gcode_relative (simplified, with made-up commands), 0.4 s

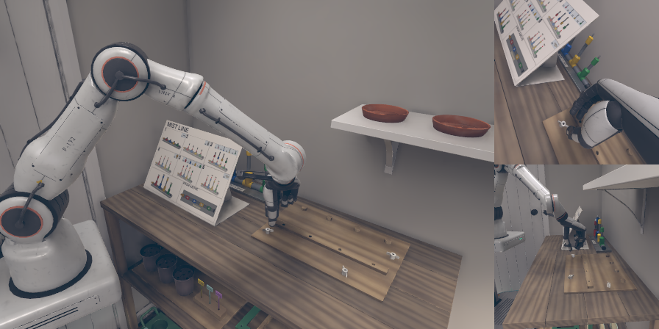R 662 -88 74, 0 0 -100, 64 77 0, 26, tips 21 43 177, 33 90 178, 9 90 178, -14 57 93, -30 56 84. Base. Camera 110 -727 639, 52 74 -41, 82 -57 2

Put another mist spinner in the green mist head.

G91 G1 X-8.1 Y8.1 Z-33.5 A0.0 B0.0 C0.0 S26.0
